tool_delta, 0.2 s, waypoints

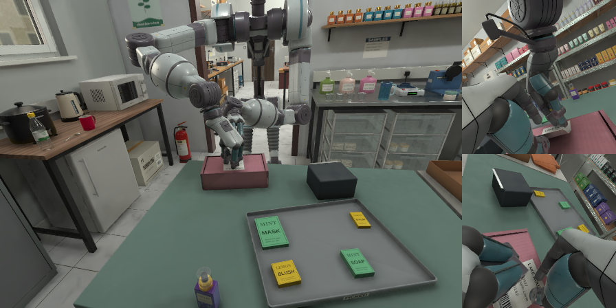R -31 384 704, -11 98 14, 64 18 -75, 5, tips 21 40 153, 24 76 155, 8 55 93. L -10 362 775, -1 77 -64, -24 62 75, 13, tips 21 -35 153, 23 -81 155, 8 -54 93. Base. Camera 479, -3 45 89, 100 7 0

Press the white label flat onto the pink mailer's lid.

R499501504501500500506t499500500i497513502m500500500 L499503497500500500501t500501500i500500500m500500500 B500500500
